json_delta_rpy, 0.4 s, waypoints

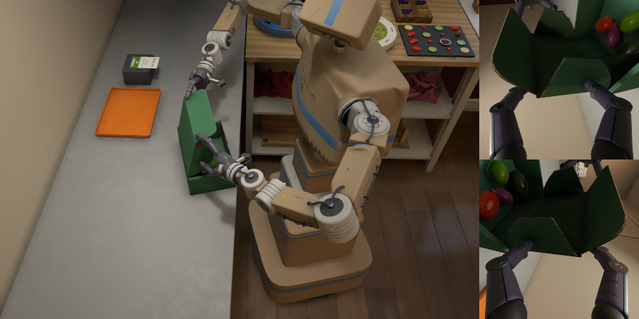R 480 -113 197, 50 84 -20, 4 21 98, 88, tips 0 -51 146, 0 53 146. L 477 107 196, 51 -83 -20, -4 21 -98, 88, tips 0 51 146, 0 -54 146. Base. Camera 560 1029 1219, -14 -64 -76, -98 22 0

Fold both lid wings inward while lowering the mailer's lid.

{"right": {"position": {"x": -40.0, "y": -1.8, "z": -30.2}, "rotation": {"roll": -7.2, "pitch": -23.2, "yaw": 18.1}, "grip": 0.67, "thumb": {"thumb_x": 0.0, "thumb_y": 0.4, "thumb_z": 0.6}, "index": {"index_x": 0.0, "index_y": -2.3, "index_z": 0.1}}, "left": {"position": {"x": -40.2, "y": -0.1, "z": -30.2}, "rotation": {"roll": 7.7, "pitch": -23.0, "yaw": -17.9}, "grip": 0.52, "thumb": {"thumb_x": 0.0, "thumb_y": -8.1, "thumb_z": 0.0}, "index": {"index_x": 0.0, "index_y": 15.0, "index_z": 0.0}}}
